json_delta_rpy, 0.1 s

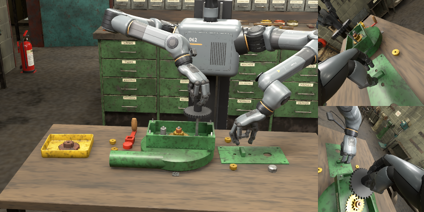R 568 7 226, 6 1 -100, 62 78 4, 19, tips 18 30 123, 25 66 125, 6 64 125, -14 43 57. L 531 185 65, 0 0 -100, -17 99 0, 32, tips 17 -22 124, 26 -71 124, 6 -71 125, -13 -40 67. Base. Camera 1935 142 763, -91 -18 -38, -20 98 0

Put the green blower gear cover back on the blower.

{"right": {"position": {"x": -0.4, "y": 0.2, "z": -2.2}, "grip": 0.04}}
